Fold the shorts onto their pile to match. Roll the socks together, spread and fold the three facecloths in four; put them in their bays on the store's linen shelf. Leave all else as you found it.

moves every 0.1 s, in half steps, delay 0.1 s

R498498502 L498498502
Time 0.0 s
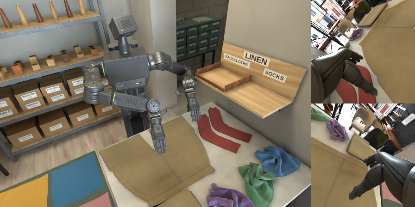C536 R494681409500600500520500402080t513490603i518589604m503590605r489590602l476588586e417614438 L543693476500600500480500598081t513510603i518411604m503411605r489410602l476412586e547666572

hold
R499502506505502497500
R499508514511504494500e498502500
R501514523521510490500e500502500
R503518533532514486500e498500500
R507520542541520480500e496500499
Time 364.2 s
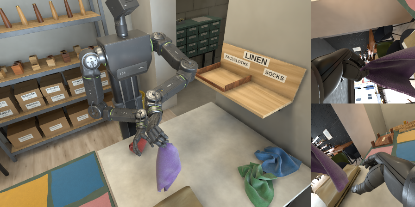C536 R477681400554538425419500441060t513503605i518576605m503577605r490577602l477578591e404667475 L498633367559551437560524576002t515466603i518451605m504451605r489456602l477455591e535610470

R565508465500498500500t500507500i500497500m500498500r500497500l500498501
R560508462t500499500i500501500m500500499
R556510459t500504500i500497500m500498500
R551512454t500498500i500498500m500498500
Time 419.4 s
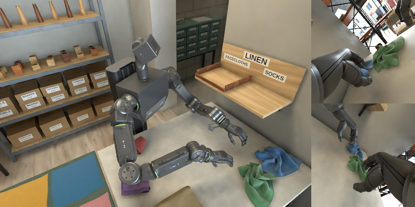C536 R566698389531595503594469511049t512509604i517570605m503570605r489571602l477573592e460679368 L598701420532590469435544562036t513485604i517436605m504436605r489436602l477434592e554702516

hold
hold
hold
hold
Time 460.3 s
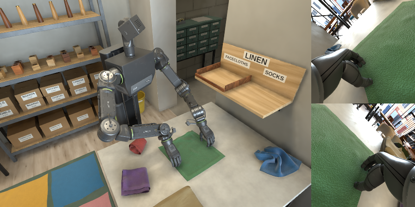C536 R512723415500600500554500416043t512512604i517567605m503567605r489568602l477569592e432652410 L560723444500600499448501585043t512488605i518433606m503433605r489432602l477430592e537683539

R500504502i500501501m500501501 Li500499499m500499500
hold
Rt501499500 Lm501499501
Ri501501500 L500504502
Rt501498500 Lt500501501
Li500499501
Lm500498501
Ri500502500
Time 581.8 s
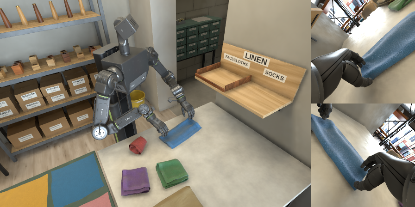C536 R497715464513599491582484445040t513513604i518566605m503566605r489566602l477568591e402690451 L541715498508599489442514580040t513487605i517434606m503434605r490433602l477432592e515687596

R500498502
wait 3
R500504502 L500506500
R498510502e492506517 L500512500
R498518502e489508524 L500518498
R498522502e485508530 L502522498
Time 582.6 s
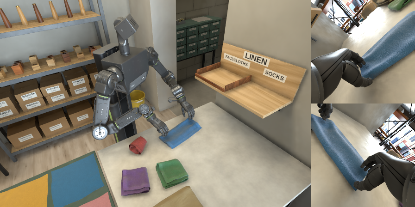C536 R497716464513599491582484445040t513513604i518566605m503566605r489566602l477568591e402691453 L541716498508599489441514580040t513487605i517434606m503434605r490433602l477432592e514687596

R500526502e488508528 L502524498
R498526502e488508528 L502526498
R500522502e490508526 L502522498
R498518502e490506526 L502518498500498500500
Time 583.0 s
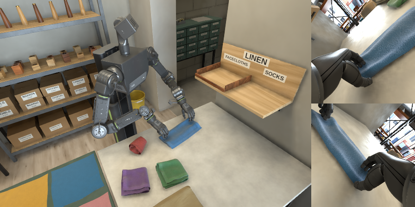C536 R497720464513599491582484445040t513513604i518566605m503566605r489566602l477568591e400692458 L541720498508599489442514580040t513487605i517434606m503434605r490433602l477432592e513688596

Re494504519
hold
hold
L498500500
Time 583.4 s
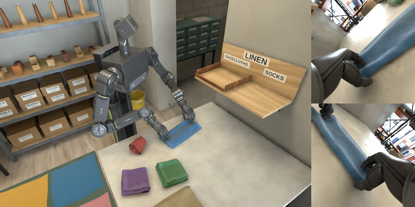C536 R497721464513599491582484445040t513513604i518566605m503566605r489566602l477568591e399692460 L542722498508599489441514579040t513487605i517434606m503434605r490433602l477432592e513688596

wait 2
R500500502
R500502502 L500502500
R500504500 L500504500
R500504500
R498506500 L498504500
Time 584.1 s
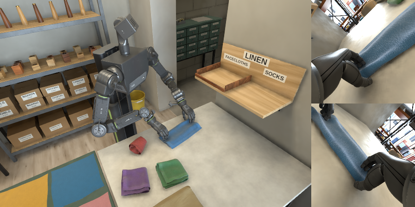C536 R497722464513599491582484445040t513513604i518566605m503566605r489566602l477568591e399693460 L542722498508599489441514579040t513487605i517434606m503434605r490433602l477432592e513688595

R498506500 L498504500
R500506500 L498506500
R500506500
Rt500499500 L500504502
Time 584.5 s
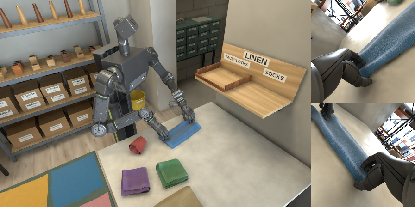C536 R497723464513599491582484445040t513513604i518566605m503566605r489566602l477568591e399693460 L542723497508599489441514579040t512487605i517434606m503434605r490433602l477432592e513688595

R500504500
L500502500
hold
Lt500501500
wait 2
Rt500501500r500496500l500496500 Lt500498500i500502500m500501500r500505500l500505500
Rt500506500i499497500m500498500r500494500l500494500 Lt501493499i500504499m500502499r500507500l500507500
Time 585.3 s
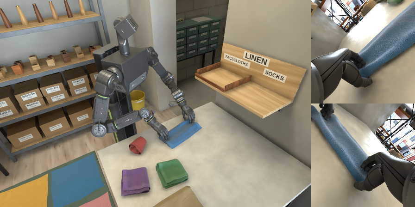C536 R497723464513599491582484445040t512513604i518566605m503566605r489566602l477568591e399693460 L542723497508599489441514579040t512487604i517434606m503434605r490433602l477432592e513688595

Rt501511499i499495500m500497500 L500504500t501488498i500506499m500503499
Rt501513498i500494499m500496499 Lt501488498i500507499m500504499
Rt501511498i500494499m500496499r500497500l500497500 Lt500493499i500505500m500503500r500503500l500502500
Rt500507498i500494499m500495499r500496500l500496500 Lt500494499i500505499m500504500r500503500l500503500
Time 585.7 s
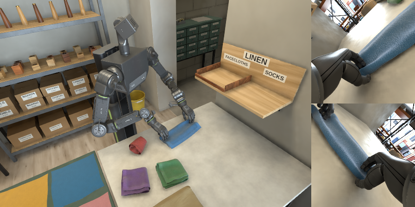C536 R497723464513599491582484445028t513522603i517562605m503563605r489561602l477562591e399693460 L542723497508599489441514579027t513477603i517439605m503437604r490440602l477439592e513688595

L498502502i500505499m500504500r500503500l500503500
Rt500501500i500497500m500497500r500497500l500497500 Lt500499500r500503500l500503500
R500502500t500498501i500499500r500497500 Lt500502501i500502500r500503500l500503500
Rt500496502i500500501l500498500 L498504502t500504502m500501501
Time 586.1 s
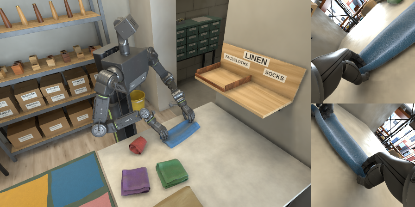C536 R497723464513599491582484445019t513527602i517558604m503559604r489556603l476558591e399693460 L542723497509599489441514579019t513473603i517443604m504441604r490445602l477443592e513688595

Li500500501r500502500l500502500
R498502500t499497501r500498499l500498500 Lt500503501
R498504500m500499501 Li500501500r500502500l500502500
Rr500498500 Lm500502500
Rr500498500l501499500
Rm500499500 Li500501500m500501500
